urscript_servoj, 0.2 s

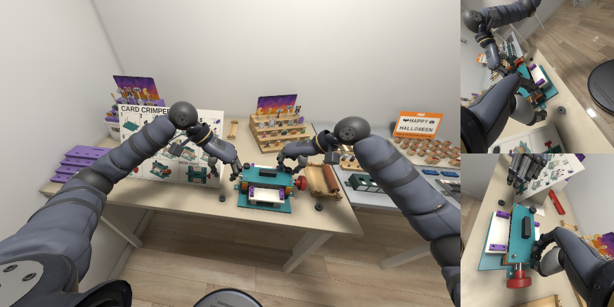R joints 62 34 -49 98 80 -80 -19, 541 -91 111, 0 0 -100, 34 94 0, 16, tips 17 31 124, 23 61 124, 7 63 125, -10 40 64, -21 39 58. L joints 57 44 -43 115 93 -85 -25, 442 120 135, 0 0 -100, -7 100 0, 37, tips 15 -21 125, 24 -72 125, 6 -73 125, -10 -40 66, -22 -39 59. Torso joints 653. Base. Camera 131 21 522, 72 18 -67, 25 -97 0
servoj([1.0742, 0.6008, -0.8554, 1.7046, 1.4003, -1.3963, -0.3231]) # right
rq_move(214) # right
set_thumb([0.017, 0.031, 0.124]) # right
set_index([0.023, 0.061, 0.124]) # right
set_middle([0.007, 0.063, 0.125]) # right
set_ring([-0.010, 0.040, 0.064]) # right
set_little([-0.021, 0.039, 0.058]) # right
servoj([1.0014, 0.7713, -0.7549, 2.0016, 1.6247, -1.4920, -0.4303]) # left
rq_move(158) # left
set_thumb([0.015, -0.021, 0.125]) # left
set_index([0.024, -0.072, 0.125]) # left
set_middle([0.006, -0.073, 0.125]) # left
set_ring([-0.010, -0.040, 0.066]) # left
set_little([-0.022, -0.039, 0.059]) # left
set_torso([0.653])
set_base([0.000, 0.000, 0.0000])

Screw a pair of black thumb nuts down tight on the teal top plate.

servoj([1.0755, 0.5995, -0.8568, 1.7098, 1.3907, -1.3942, -0.3039]) # right
rq_move(255) # right
set_thumb([0.022, 0.079, 0.094]) # right
set_index([0.020, 0.039, 0.114]) # right
set_middle([0.004, 0.038, 0.111]) # right
set_ring([-0.010, 0.040, 0.061]) # right
set_little([-0.020, 0.039, 0.055]) # right
servoj([0.9024, 0.8266, -0.7584, 2.0499, 1.5783, -1.4238, -0.4423]) # left
rq_move(159) # left
set_thumb([0.015, -0.022, 0.124]) # left
set_little([-0.021, -0.039, 0.059]) # left
set_base([0.000, 0.000, 0.0003])
